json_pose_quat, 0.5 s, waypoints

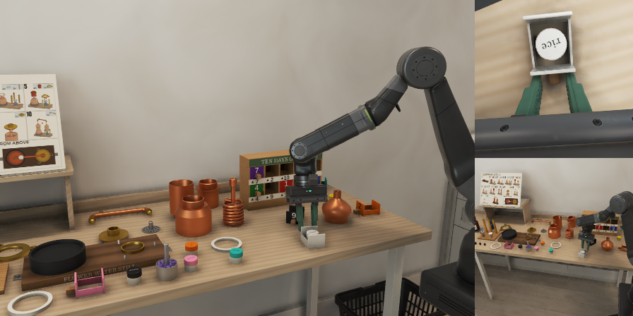R 354 384 32, -21 5 -98, 25 97 0, 29. Base. Camera -600 1034 506, 89 -40 -23, -41 -91 0
{"arm": {"position": [0.354, 0.384, 0.032], "rotation": [0.106, -0.126, -0.986, -0.012], "gripper": 0.029}, "base": [0.000, 0.000, 0.000]}

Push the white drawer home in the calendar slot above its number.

{"arm": {"position": [0.352, 0.384, 0.017], "rotation": [0.104, -0.127, -0.986, -0.011], "gripper": 0.000}}
